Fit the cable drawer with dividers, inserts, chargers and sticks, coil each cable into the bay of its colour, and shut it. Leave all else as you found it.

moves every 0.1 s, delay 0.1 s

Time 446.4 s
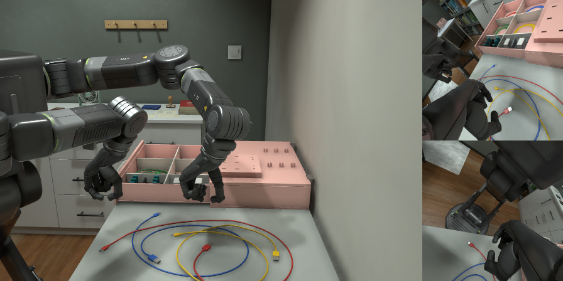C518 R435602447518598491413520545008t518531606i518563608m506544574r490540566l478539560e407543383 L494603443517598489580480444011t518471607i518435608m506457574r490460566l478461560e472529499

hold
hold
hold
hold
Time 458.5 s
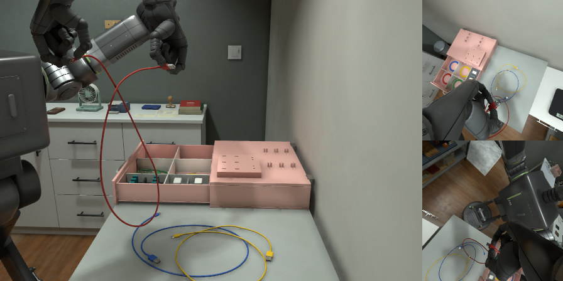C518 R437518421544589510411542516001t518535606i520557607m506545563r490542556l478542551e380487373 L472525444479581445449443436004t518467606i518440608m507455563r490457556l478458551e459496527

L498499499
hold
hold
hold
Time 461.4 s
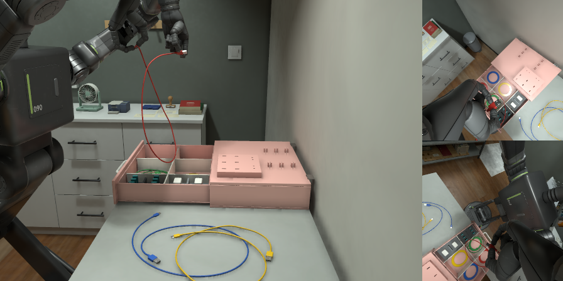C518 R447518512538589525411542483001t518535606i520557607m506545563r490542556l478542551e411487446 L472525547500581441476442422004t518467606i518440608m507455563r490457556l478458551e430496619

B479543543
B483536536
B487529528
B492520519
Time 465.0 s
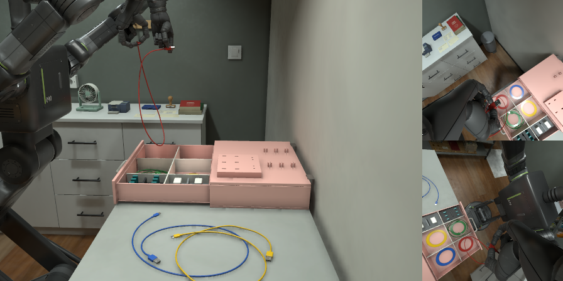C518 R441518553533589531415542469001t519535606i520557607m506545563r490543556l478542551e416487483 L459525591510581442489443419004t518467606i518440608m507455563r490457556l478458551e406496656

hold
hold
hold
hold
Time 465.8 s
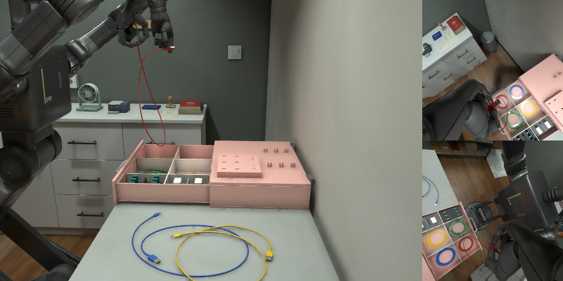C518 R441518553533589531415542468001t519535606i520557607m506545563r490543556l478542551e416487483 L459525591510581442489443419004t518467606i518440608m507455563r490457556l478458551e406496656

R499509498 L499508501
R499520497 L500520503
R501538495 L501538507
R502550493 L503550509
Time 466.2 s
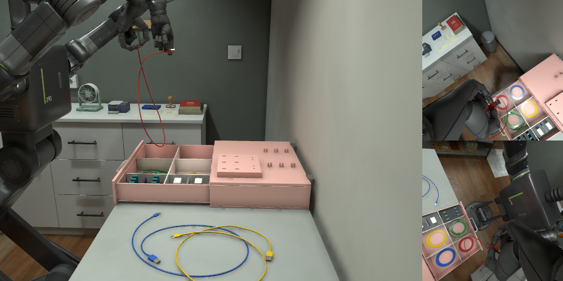C518 R441524552533589531415542468001t519535606i520557607m506545563r490543556l478542551e418490480 L459530592510581442489443419004t518467606i518440608m507455563r490457556l478458551e406500659

R502560492 L503559510e498526518
R502562492 L503561511e498526516
R503562489 L502559513501501500500e497525515
R505557485499499501500 L501554516502502501500e497523513
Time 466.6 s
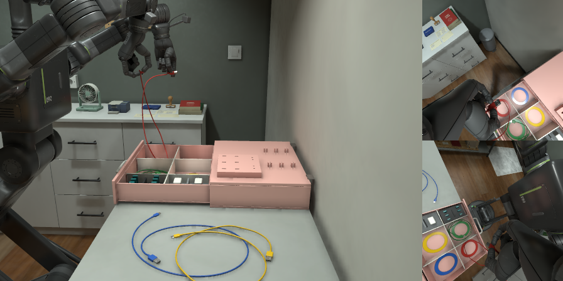C518 R442544550533589531415542468001t519535606i520557607m506545563r490543556l478542551e421498475 L461551596510581442489443419004t518467606i518440608m507455563r490457556l478458551e405508664

R510551475497498502500 L500544524506503502500
R516544465495496502500 L500535533509504502500
R521538455493494502500 L500526539512504503500
R524535450492493503500 L499521543514505503500
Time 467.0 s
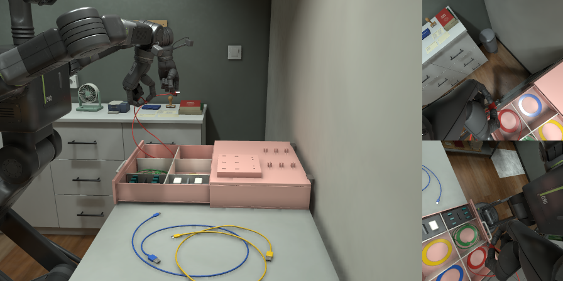C518 R446566541530591529415539465001t519535606i520557607m506545563r490543556l478542551e425508469 L462569606506584447487448416004t518467606i518440608m507455563r490457556l478458551e404515669

R524533449491493503500e499514485 L498518544514505504500
R524534449491493503500 L498519544514505504500
R523531453492494502500 L498521537513501503500e496505504
R521529458493494501500 L498522529512496503500
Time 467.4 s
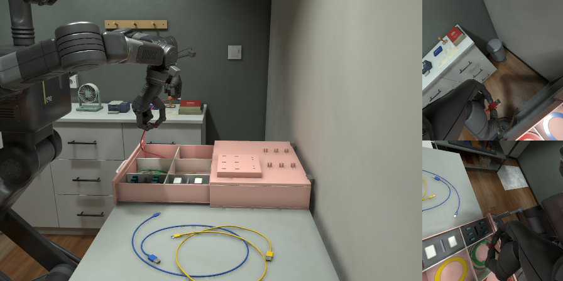C518 R456582519523595520418530451001t519535606i520557607m506545563r490543556l478542551e425516461 L461580626498594465483465408004t518467606i518440608m507455563r490457556l478458551e400520673

R517525468495494500500 L498525511508486502500
R513521478497495500500 L497529495505476502500
R510517486498496500500 L497531483502469501500
R509516489499496500500 L498532478501467500500
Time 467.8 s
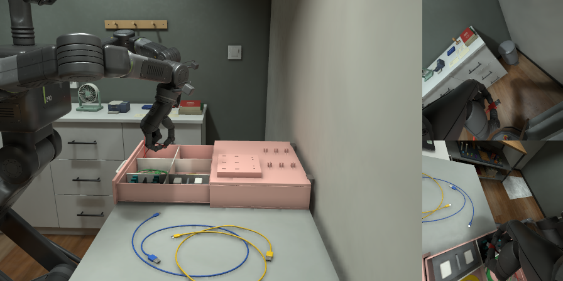C518 R463592507521597516422526444001t519535606i520557607m506545563r490543556l478542551e425521459 L461591630501597474505474404004t518467606i518440608m507455563r490457556l478458551e407522669

R508515491500496500500 L499530477500470499500e526509480
R507513493500496499500 L500526477500476499500e523508481
R504509495500497499500 L502517480500492500500e518503483
R502506499500497499500 L505508482500509500500e513501487
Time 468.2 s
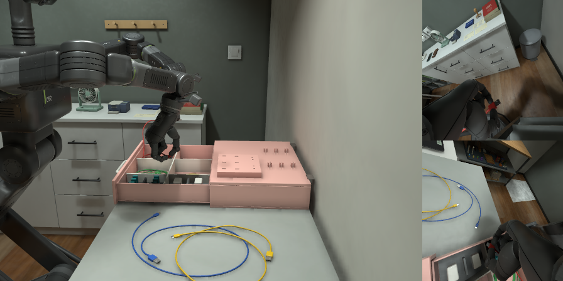C518 R467598504520597516425526439001t519535606i520557607m506545563r490543556l478542551e426524459 L461603621511597476540474412004t518467606i518440608m507455563r490457556l478458551e416525661

R500502501500498500500 L508500484500524500500
R499500503500497500500 L510495485500532500500
R499500503 L510495485500535500500
R499500503500497500500 L511494485499536500500
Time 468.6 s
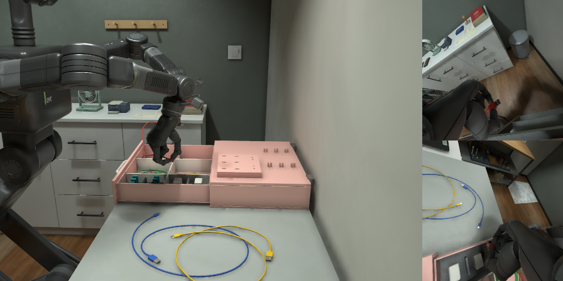C518 R467599505519597517427526437001t519535606i520557607m506545563r490543556l478542551e426525460 L464603615502597475510475404004t518467606i518440608m507455563r490457556l478458551e418524658

R499500503 L511494485500535500500
R499500503500497500500 L511494485500536499500
R499500503 L511495485500536499500e501494497
R499500503500497499500 L511495485500536500500e500495499
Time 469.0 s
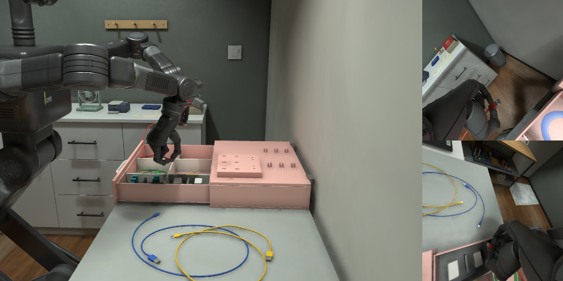C518 R467600506519597518429526434001t519535606i520557607m506545563r490543556l478542551e427525461 L469602609490597476463474411004t518467606i518440608m507455563r490457556l478458551e418523658

R499500503 L511494485500535500500e501497498
R499501503500497500500 L511494485499535500500
R499501502 L509495485499535500500
R499500502500498500500 L506496484500536500500
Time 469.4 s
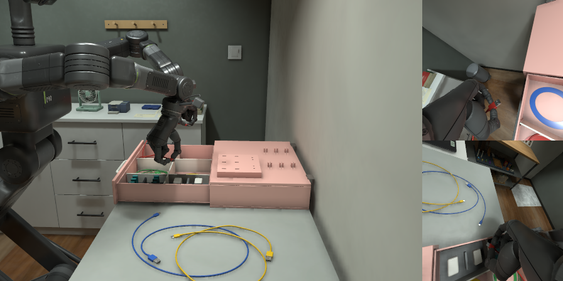C518 R467600508518597518432526432001t519535606i520557607m506545563r490543556l478542551e427525462 L473600604480596483426474438004t518467606i518440608m507455563r490457556l478458551e418522657

R499499502 L497498480500536499500
R499499502500498500500 L488500477499536498500
L477503474498536498500e494500507
L470504472497536498500
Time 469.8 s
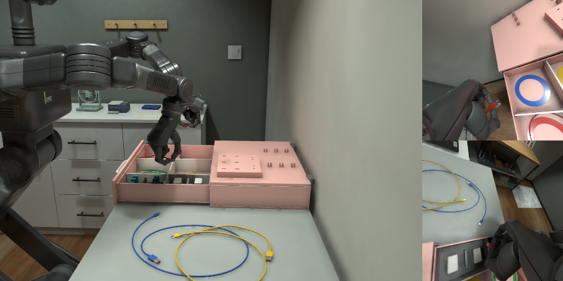C518 R467600508518597519433526431001t519535606i520557607m506545563r490543556l478542551e427525463 L472600598475597493407475475004t518467606i518440608m507455563r490457556l478458551e418523658

L466505471497535498500
R499500499 L466506470496535498500
L467506468495534499500
L469507465494532500500
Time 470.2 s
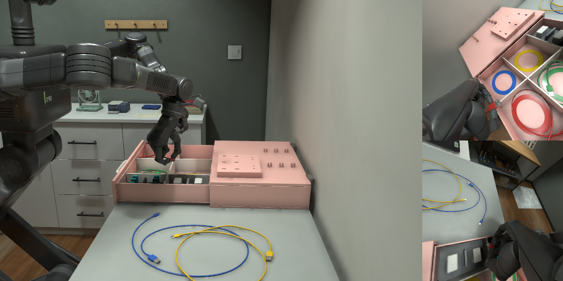C518 R467600509518597519433526430001t519535606i520557607m506545563r490543556l478542551e428525463 L460602587477597501405477523004t518467606i518440608m507455563r490457556l478458551e416524661

L473508458490525501500
L477511451486518502500e514514487
L481513444482513504500e518518482
Rt500509495 L483514442481510505500e519522480
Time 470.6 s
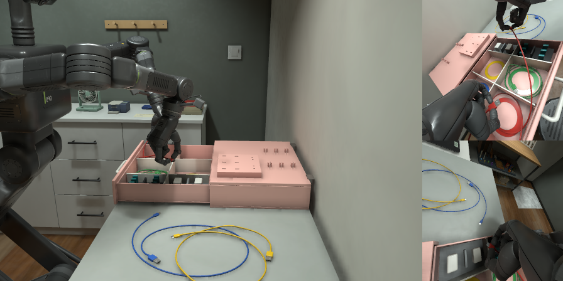C518 R467600508518597519433526430001t519535606i520557607m506545563r490543556l478542551e428525463 L448606568476597495422483560004t518467606i518440608m507455563r490457556l478458551e421530656

L486513448481508506500
L490511459483506506500
L498508487489504503500
L507505517495502499500
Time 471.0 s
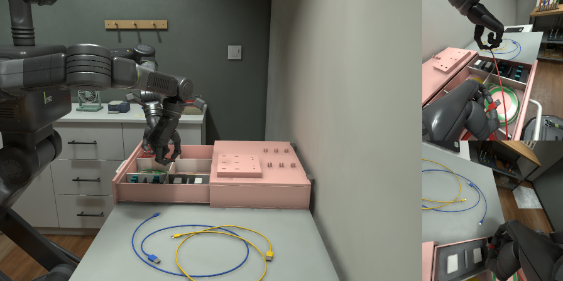C518 R467600508518597519433526430001t518535606i520557607m506545563r490543556l478542551e428525463 L443611550468592478429492570004t518467606i518440608m507455563r490457556l478458551e426537650

L513504543501499496500
L513506553504499494500e475493531
L507513550508499492500
L501520539511501490500
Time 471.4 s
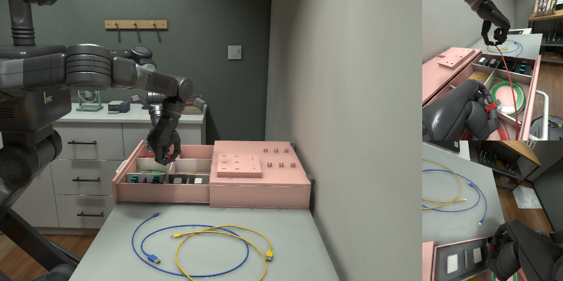C518 R467600508518597519433526430001t518535606i520557607m506545563r490543556l478542551e428525463 L447613562471593477430496571004t518467606i518440608m507455563r490457556l478458551e419538659

L497525523516502487500
L496527511518503484500
L498521502515503485500
L499514500510502489500
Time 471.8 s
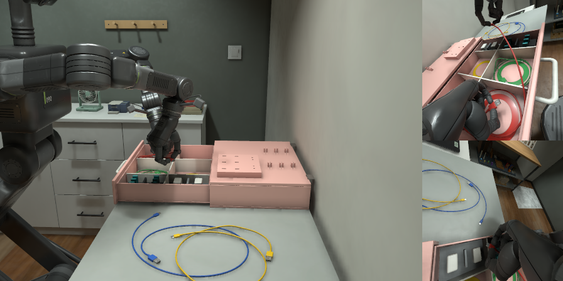C518 R467600509518597519433526430001t518535606i520557607m506545563r490543556l478542551e428525463 L448623574487599495431494572004t518467606i518440608m507455563r490457556l478458551e416540662

L499506499506501493500
hold
hold
hold
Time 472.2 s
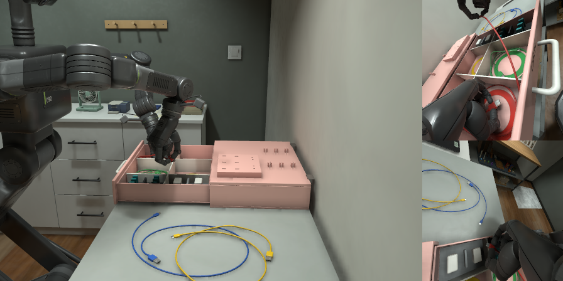C518 R467600508518597519433526430001t518535606i520557607m506545563r490543556l478542551e428525463 L448627575498600505431495573004t518467606i518440608m507455563r490457556l478458551e418544660

hold
hold
R500499501 L499499501
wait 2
L500499500
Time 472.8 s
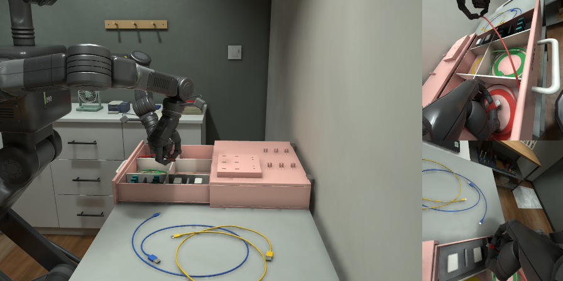C518 R467600509518597519433526430001t518535606i520557607m506545563r490543556l478542551e428525463 L448627575498600505431495573004t518467606i518440608m507455563r490457556l478458551e418544660

hold
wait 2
Lt501491495i502509495
Lt499500500i500501500
Lt500501500i500499500
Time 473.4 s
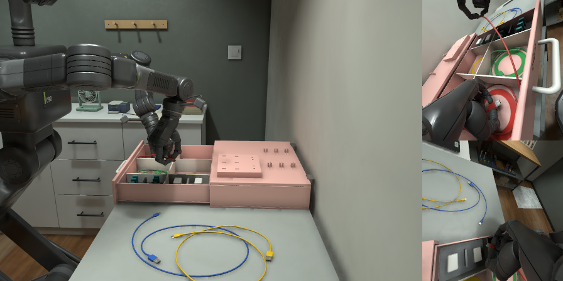C518 R467600509518597519433526430001t518535606i520557607m506545563r490543556l478542551e428525463 L448627575498600505431495573004t517467606i518440608m507455563r490457556l478458551e418544660

Lt500502500i499498500
Lt501503500i500498500
Lt501503500i500497499
Lt500505500i499494500m500501504r500502503l501502502
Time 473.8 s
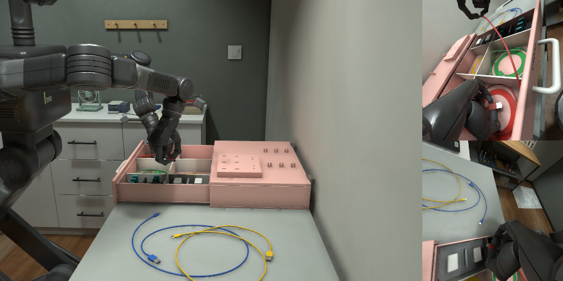C518 R467600509518597519433526430001t518535606i520557607m506545563r490543556l478542551e428525463 L448627575498600505431495573008t518470606i518438608m507455563r490457556l478458551e418544660

Lm500500506r500501503l500501503
Lm500500506r500502506l501502505
Lm500500506r500501504l500501504
Lm500501505
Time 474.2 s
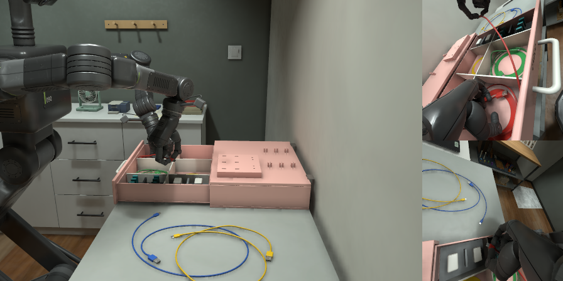C518 R467600509518597519433526430001t518535606i520557607m506545563r490543556l478542551e428525463 L448627575498600505431495573015t517474606i517432608m507455569r490459561l478460555e418544660

Lr500500502l500500502
L499495500500500501500r500500502
L499488500501500502500m500500501r500500502l501500502
R499499501500498500500 L499477500503500503500r500500502
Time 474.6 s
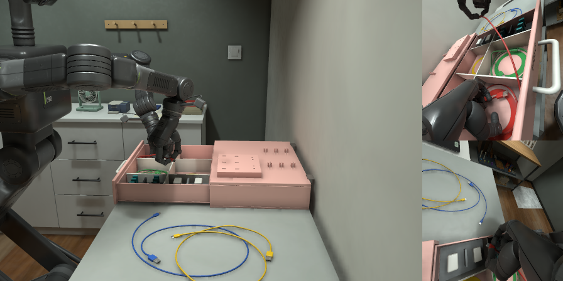C518 R467600509518597519433526430001t518535606i520557607m506545563r490543556l478542551e428525463 L448626575497600505431494573015t517474606i517432608m507456573r490459564l478460558e418544660

R499498504500494500500 L500465501505500505500
R499498509500487500500 L500459508505497507500r500501501
R499497514501480500500 L500461518505493507500r500501501
R499496518500474500500 L500468531504489506500
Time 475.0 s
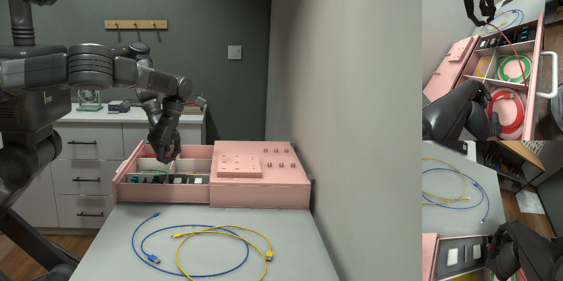C518 R467600511515597521442526423001t518535606i520557607m506545563r490543556l478542551e428525465 L448613577490599511430485570015t517474606i517432608m507456574r490460565l479461559e418534660

R499495521500471499500 L501475542504486504500
R499496522500469499500 L502480549503484504500e467489526
R499496522500469500500 L502483551502482504500
R500496522500469500500 L503485547502480503500
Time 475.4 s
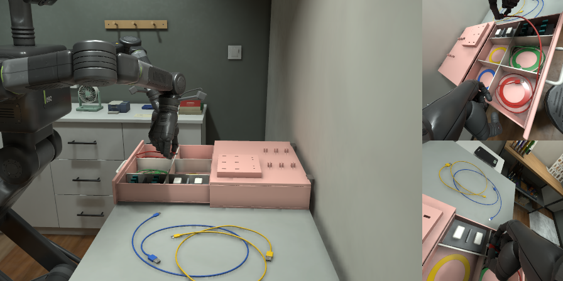C518 R467599520506597525476526406001t518535606i520557607m506545563r490543556l478542551e429524469 L449604594481597512419478555015t517474606i517432608m507456574r490460566l479460559e408528669

R500496522500469500500 L504489540502478502500
R500496522501469499500 L507492531502476501500
R500496523501469499500e501492511 L510496522501473501500
R498497528500469498500e502494514 L511499516501470500500
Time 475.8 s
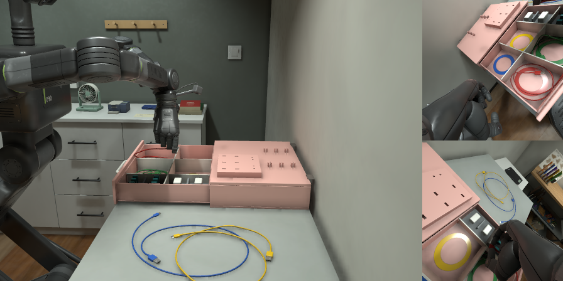C518 R467598529496597526517526405001t518535606i520557607m506545563r490543556l478542551e430522473 L451600609476597507407475527015t517474606i517432608m507456574r490460566l479460559e397528676

R495498535500469498500e503496519 L512500514501469499500
R493499541500470497500 L511500514501469499500e506497496
R491500546501470496500 L511500513500469499500
R490500549502470495500 L511499513501469499500
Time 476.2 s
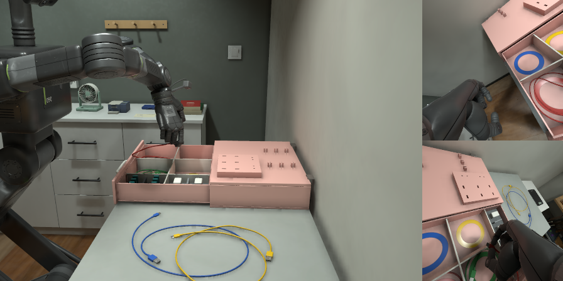C518 R465597543488597522556525421001t518535606i520557607m506545563r490543556l478542551e432521480 L456601615475597496404475487015t517474606i517432608m507456574r490460566l479460559e398528676

R490501549502471496500 L511500512501470499500
R490500548502471496500 L512500512501469499500
R490501549503471496500 L511500512501469499500
R490502549504472495500 L511500512501469499500
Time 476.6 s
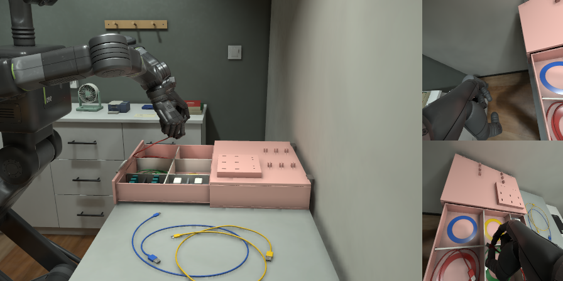C518 R461598565485597518586522454001t518535606i520557608m506545563r490543556l478542551e433522493 L462601620480597486421476444015t517474606i517432608m507456574r490460566l479460559e403528672

R489505551506473494500e503522519 L511500512501469499500e513495490
R488509551508475494500e504539514 L511500512501469499500e512496489
R488513550511479494500e504553512 L511500512501469499500
R489514550512481493500e500558512 L511500512501469500500
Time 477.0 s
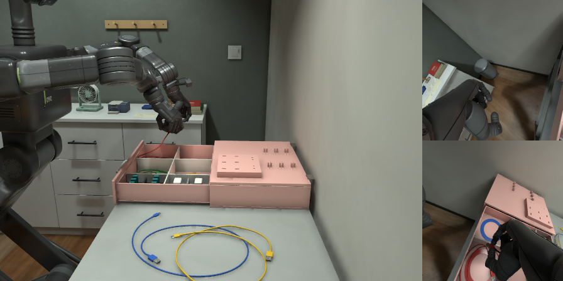C518 R458601583485597521597518485001t518535606i520557608m506545563r490543556l478542551e434529499 L466601625488597481446477419015t517474606i517432608m507456574r490460566l479460559e407526670

R488516552514481494500e496561514 L512500512501469500500
R488515551514481495500e491559515 L512499511501471500500
R488517550514481496500e489548516 L510500511502472500500
R490515539513481496500 L508499509501476500500
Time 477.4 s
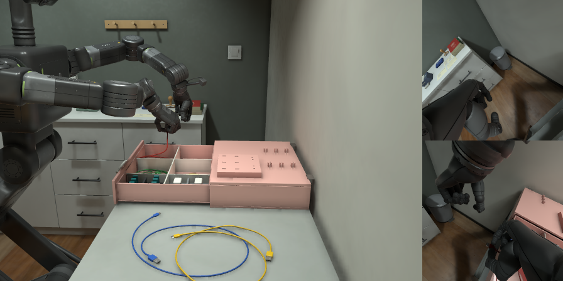C518 R454607604485593533598511513001t518535606i520557608m506545563r490543556l478542551e433551504 L472602630496598478484478404015t517474606i517432608m507456574r490460566l479460559e412527665

R491512522510481497500e495519500 L506499506501482500500
R494509496506482497500e497519482 L503499503501490500500
R497505471501483498500e501512465 L501499500501496499500
R498502453498483497500
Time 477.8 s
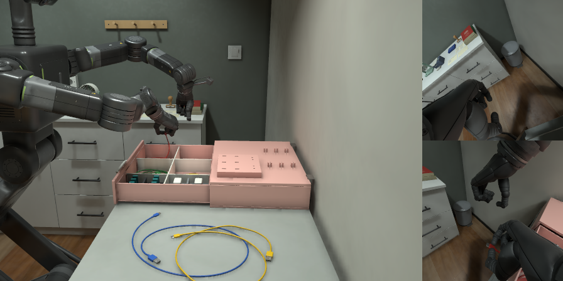C518 R451612611479590538592504539001t518535606i520557608m506545563r490543556l478542551e430561505 L474602632501598479505479402015t517474606i517432608m507456574r490460566l479460559e415527662

R499500445496483496500 L499499499500500500500
R498503447495482496500 L499498500
R497508451493480496500
R496513461491480495500
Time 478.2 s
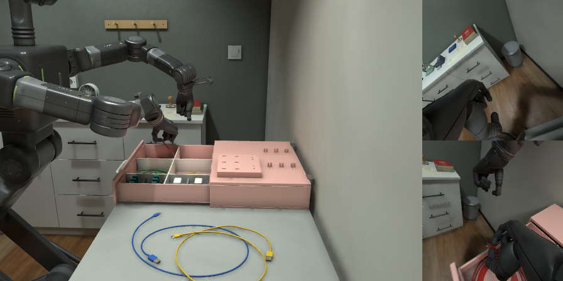C518 R450613590476593528580503560001t518535606i520557608m506545563r490543556l478542551e431559486 L474602632501598479505479402015t517474606i517432608m507456574r490460566l479460559e415527662

R496518472489482492500
R496521483487485488500
R496522492486488485500
R496518498487492485500
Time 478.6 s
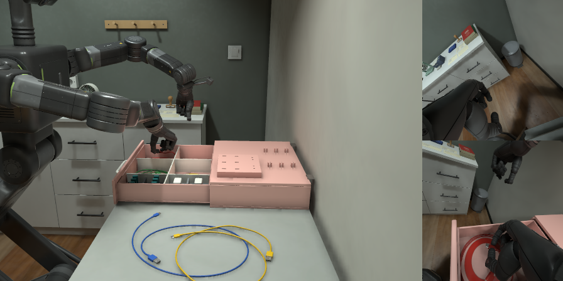C518 R449622579487599505563505577001t518535606i520557608m506545563r490543556l478542551e432555481 L474602632501598479505479402015t517474606i517432608m507456574r490460566l479460559e415528662

R497513499490495488500t501510495i501490495
R498507499495497492500
hold
hold
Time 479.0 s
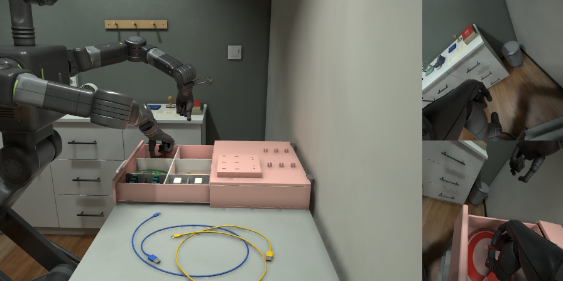C518 R449626579498600495560505580001t518535606i520557608m506545563r490543556l478542551e432555485 L474602632501598479505479402015t517474606i517432608m507456574r490460566l479460559e415528662

hold
hold
Ri501490494
Rt500507497i500494496m500499502r500499502l500499501
Rt500499499i499502498m500499506r500499504l501498505
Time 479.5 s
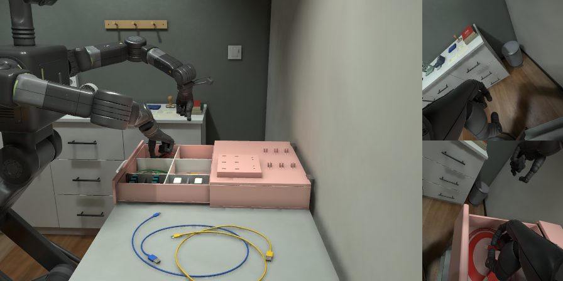C518 R449626579498600496560504580001t518535606i520557608m506545563r490543556l478542551e432555485 L474602632501598479505479402015t517474606i517432608m507456574r490460566l479460559e415528662

Rt499494500i498508500m500498508r500498508l500499506
Rt499493500i498509500m500499508l501498507
Rt500494501m500500506r500499505l500499505
Rt500498500l501499504
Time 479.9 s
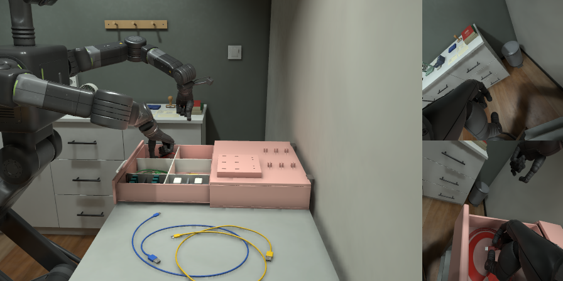C518 R449626579499600496560504580009t517529606i518565608m506543572r490540564l479539558e432555485 L474602632501598479505479402015t517474606i517432608m507456574r490460566l479460559e415528662

Rl500500503
hold
hold
R500498499499500500500
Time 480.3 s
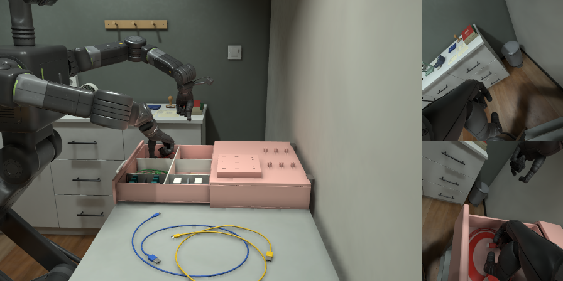C518 R449626579499600496560504580011t517528606i517566608m506543574r490540566l479539561e432555485 L474602632501598479505479402015t517474606i517432608m507456574r490460566l479460559e415528662

R500493499498500501500
R500484499497500502500
R500471500496501504500l500500499
R500461500495501506500
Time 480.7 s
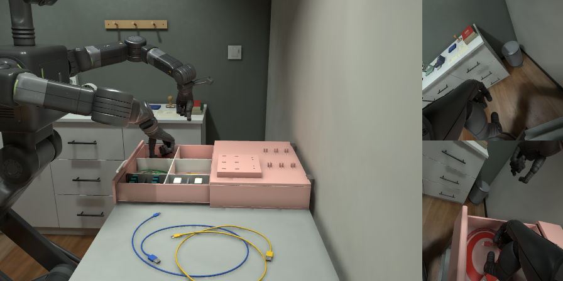C518 R449622579497600492560508580011t517528606i517566608m506543574r490540566l479539561e433550487 L474602632501598479505479402015t517474606i517432608m507456574r490460566l479460559e415528662

R503457496495502506500
R507460490496505505500l500500499
R516470480497510503500
R525481471498515501500
